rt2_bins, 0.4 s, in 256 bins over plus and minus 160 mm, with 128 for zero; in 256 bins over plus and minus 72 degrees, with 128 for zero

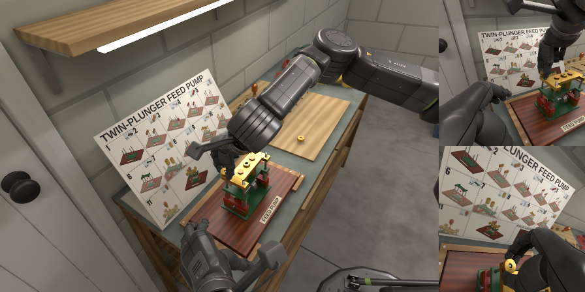R 565 -35 162, 0 2 -100, 66 -75 -1, 17, tips 14 31 124, 23 63 125, 6 63 125, -10 42 56, -22 42 51. L 519 139 152, -13 -60 -79, -89 43 -18, 96, tips 15 12 123, 21 -106 124, 4 -106 125, -13 -107 122, -28 -104 102. Base. Camera 426 362 610, 26 -71 -65, -96 -28 -8

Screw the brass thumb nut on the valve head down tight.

0 128 127 127 127 128 57 249 129 127 129 128 129 128 128 128 128 128 128 128 128 128 128 128 128 128 128 128 128 0 128 128 128 128 128 128 128 128 128 128 128 128 128 128 128 128 128 128
